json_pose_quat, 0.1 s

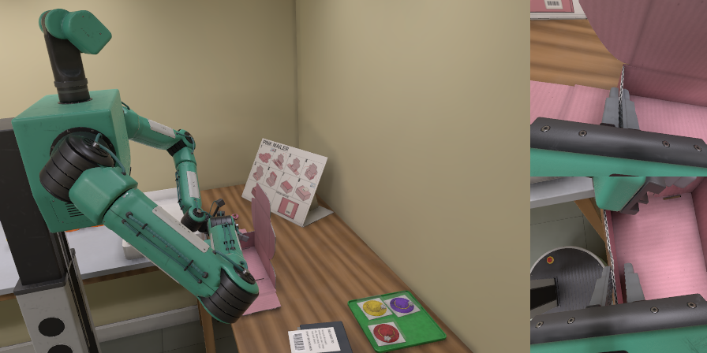R 382 59 50, 2 50 -87, 100 1 2, 17. L 487 180 48, 85 -2 -53, -1 -100 2, 2. Base. Camera 252 -1091 807, 23 90 -37, 96 -27 -5
{"right": {"position": [0.382, 0.059, 0.050], "rotation": [0.175, -0.679, -0.687, -0.189], "gripper": 0.017}, "left": {"position": [0.487, 0.180, 0.048], "rotation": [0.011, 0.874, -0.001, 0.486], "gripper": 0.002}, "base": [0.000, 0.000, 0.000]}

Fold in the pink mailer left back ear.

{"right": {"position": [0.383, 0.059, 0.049], "rotation": [0.171, -0.679, -0.688, -0.190], "gripper": 0.046}, "left": {"position": [0.484, 0.181, 0.040], "rotation": [0.008, 0.879, -0.001, 0.477], "gripper": 0.000}}
